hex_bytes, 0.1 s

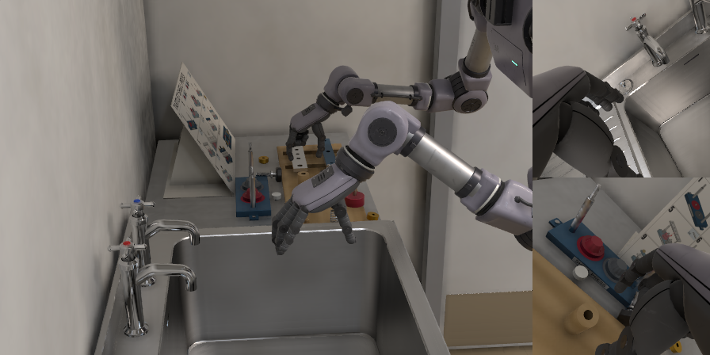R 79 818 2031, -4 100 6, -99 -3 -14, 41, tips 15 8 124, 24 84 126, 5 43 74, -11 40 66, -27 38 59. L 63 630 1188, 0 100 0, 100 0 4, 96, tips 15 12 123, 26 -105 124, 5 -106 125, -16 -106 122, -40 -102 103. Base. Camera 923, -1 40 92, 100 3 0

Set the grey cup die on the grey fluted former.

7907187DE80F830871926800800800800800800800800800800800800800800800800800800800800800000800800800800800800800800800800800800800800800800800800
